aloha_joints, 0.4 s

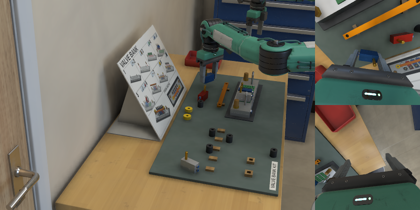R joints 92 15 -85 68 -90 96 -127, 704 -51 151, 0 0 -100, 0 -100 0, 110. L joints 85 37 -86 68 86 -88 17, 734 300 59, 1 0 -100, 25 97 0, 58. Torso joints 570. Base. Camera -92 1880 837, 50 -74 -46, -82 -57 2
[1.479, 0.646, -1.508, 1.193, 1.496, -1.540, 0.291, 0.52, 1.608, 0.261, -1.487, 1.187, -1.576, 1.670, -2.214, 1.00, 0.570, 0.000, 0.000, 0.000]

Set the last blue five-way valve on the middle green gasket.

[1.489, 0.857, -1.507, 1.605, 1.513, -1.572, -0.076, 0.43, 1.610, 0.261, -1.485, 1.186, -1.574, 1.673, -2.215, 1.00, 0.568, 0.000, 0.000, 0.000]
